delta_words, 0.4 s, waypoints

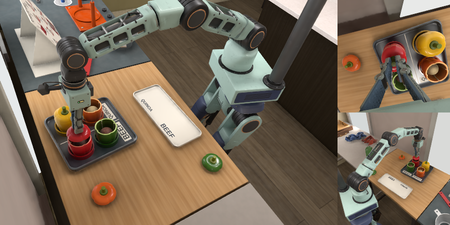R -210 727 584, -6 100 -4, -54 0 84, 12. Base. Camera 872, 9 73 68, 99 -12 0

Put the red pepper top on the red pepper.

R down 25 close 2 B500500500
